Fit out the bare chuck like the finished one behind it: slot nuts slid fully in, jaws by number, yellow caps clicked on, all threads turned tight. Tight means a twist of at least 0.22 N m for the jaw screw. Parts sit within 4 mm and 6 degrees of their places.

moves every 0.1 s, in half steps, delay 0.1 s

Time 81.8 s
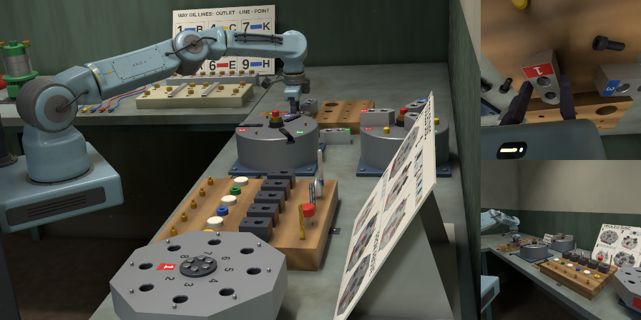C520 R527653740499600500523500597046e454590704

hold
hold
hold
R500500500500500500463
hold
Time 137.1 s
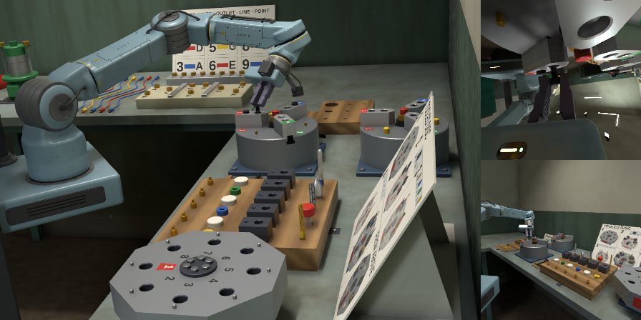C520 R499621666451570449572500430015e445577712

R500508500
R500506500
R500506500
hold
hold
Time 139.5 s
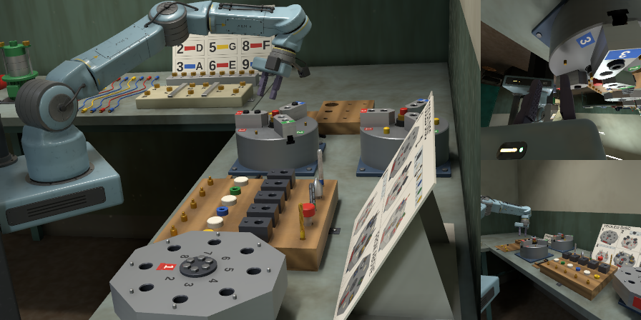C520 R507624690466591478575512435030e444569710

R523546601559492462500e473454500
R522542598557492462500
R523542597556492459500e480476504
R522540594553492457500e493470487
R521536587549494460500e508468470
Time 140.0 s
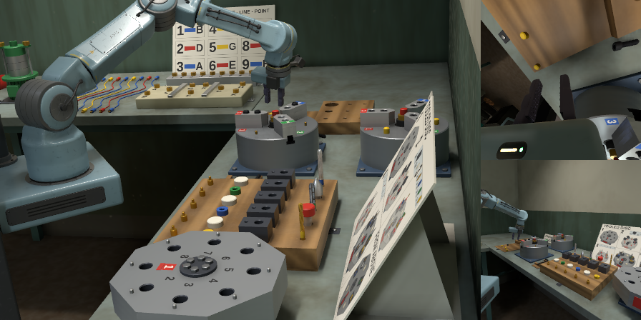C520 R514637718500596529586516451030e438559710

R522532585547496459500e522476460
R522532585539498462500e526498470
R520534586530498468500
R513532572519498480500
R510522547509500491500
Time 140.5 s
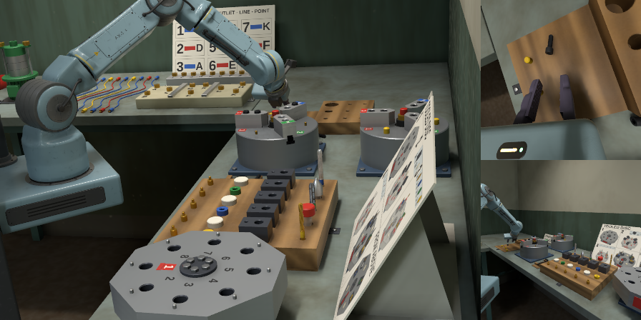C520 R520646742528572563591502458030e442557705

R506512523
hold
R499502502
hold
hold
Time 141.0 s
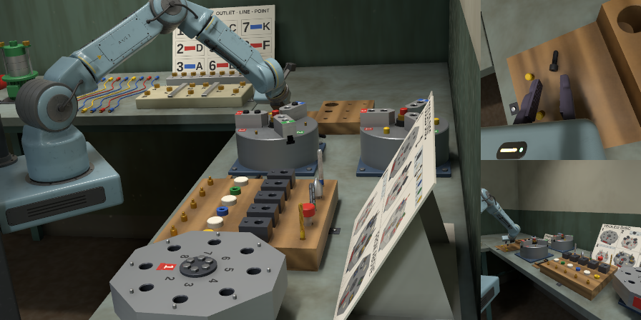C520 R522649748530569566591500458030e443562707

hold
hold
R500506504500510500497
R499514511502520501500
R501522521502530501500
R505524521501536498500
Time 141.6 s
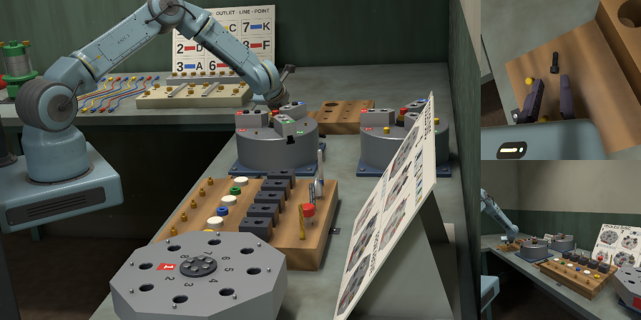C520 R522652751539568562584501446027e440563710

R507524521501524498500
R511520519500510500491
R508512511500502500500
R499504506500500500479
hold
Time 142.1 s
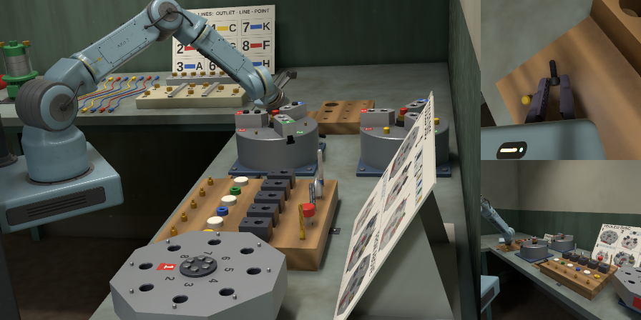C520 R523656755546568557578500437017e439567714

hold
hold
hold
hold
R501486498
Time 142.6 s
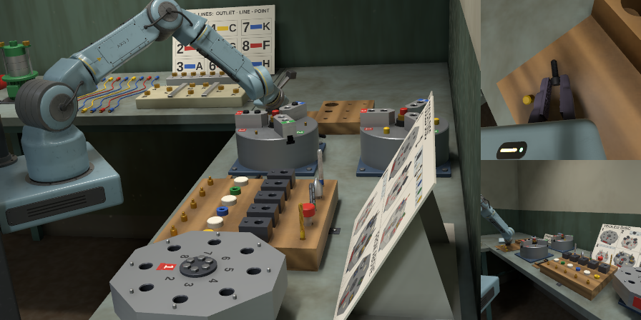C520 R523656755546568557578500437015e438567714

R501468494498500499500
R499446470489498499500
R498434445478496500500e480438481
R498442432467492504500e472454497
R498458428458490504500e462482521
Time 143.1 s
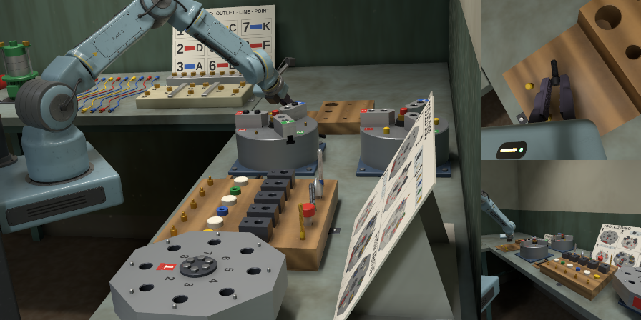C520 R523644746545574550579493439015e436558711

R497464425453490504500e460502536
R496462415447488507500e462516539
R496458404441486511500e477518529
R497456398437484513500e494512513
R496452393436480520500e507506499
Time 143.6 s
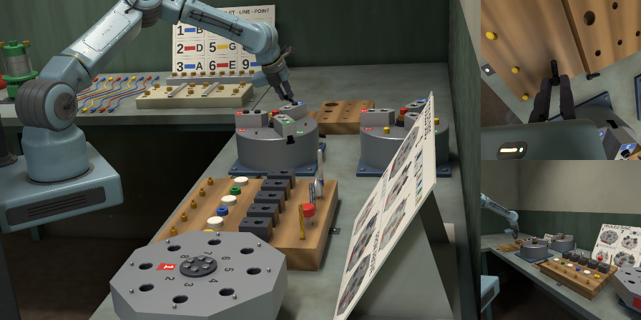C520 R522633724535593515587474458015e427557718

R495450390435478523500
R494448383434478530500
R493446380435478532500
R495444377439480537500
R495448381446484536500
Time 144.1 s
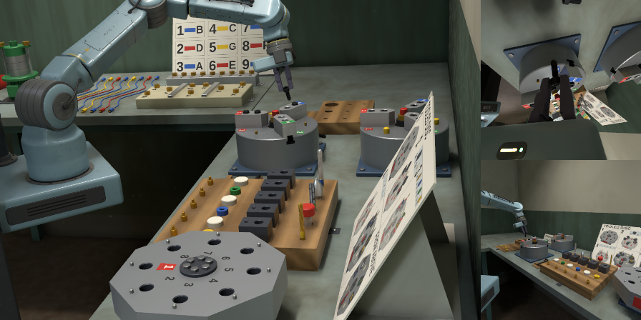C520 R520618693512592464598484492015e432558715

R497470403462490526500
R496492427479494516500
R498512459
R498524481496498503500
R500520496
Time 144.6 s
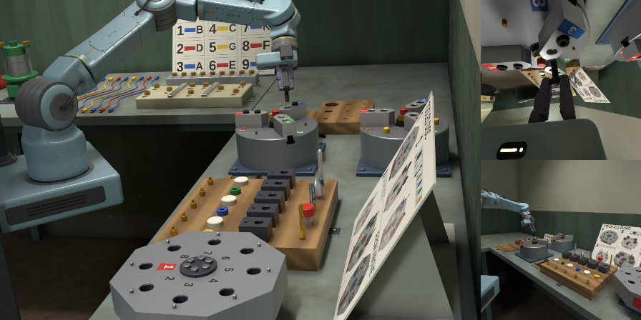C520 R519615672500582443600501502015e438560711

hold
hold
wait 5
R499502502503502499500
R498506504
R499508502503500499500
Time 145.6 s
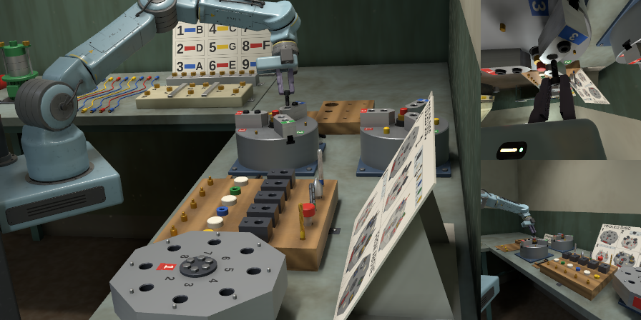C520 R519616673500582443600500501015e438561711

R499510502503500499500
R499510502
R500510500
R500510500
R500510500
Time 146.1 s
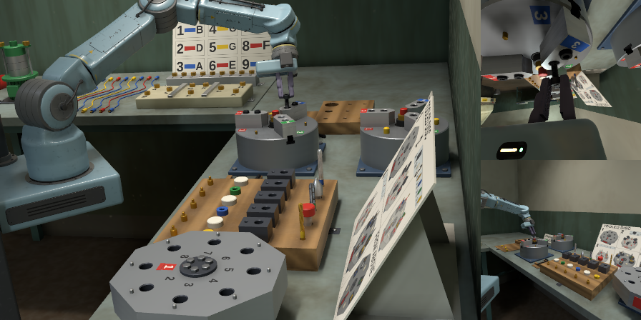C520 R519619673501583445600500501015e438562711

R500510500
R500510500
R500510500
R500510500
R500510500
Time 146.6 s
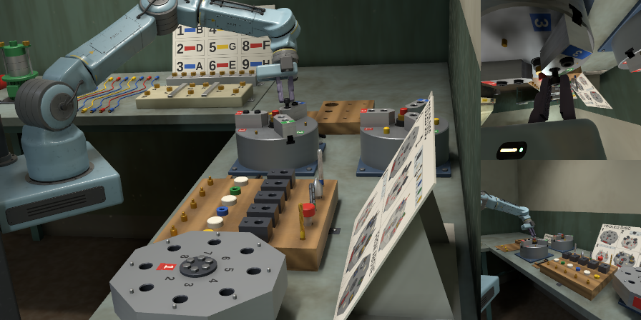C520 R519622673501583445600500501015e439563712

R500508500
R500506500
hold
R500502500
hold
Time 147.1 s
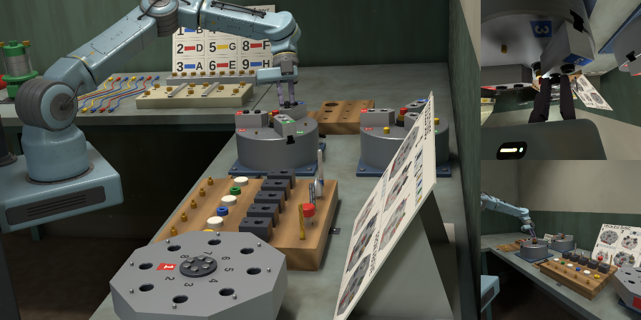C520 R519624673501583445600500501015e439564712

hold
hold
R500498500500500500510
R500500500500500500509
R500500500
